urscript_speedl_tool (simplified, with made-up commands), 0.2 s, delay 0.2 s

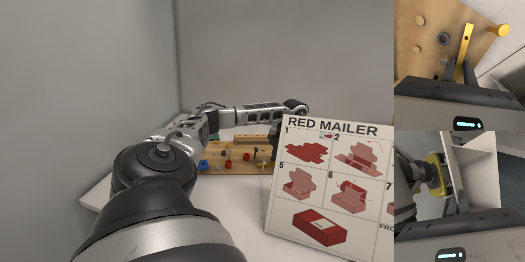R 225 231 -140, -54 81 20, 83 49 25, 3. L 310 376 444, 0 100 0, 20 0 -98, 20. Base. Head 74 29. Camera 405, 0 48 88, 100 0 0

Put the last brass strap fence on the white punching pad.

right: speedl(in_tool([0.000, 0.000, 0.000, 0.00, 0.00, 0.00]), a=5)
right: rq_move(255)
left: speedl(in_tool([0.002, 0.002, 0.001, 0.00, 0.00, 0.00]), a=5)
left: rq_move(254)
set_base([0.000, 0.000, 0.00])
set_head([0.00, 0.00])
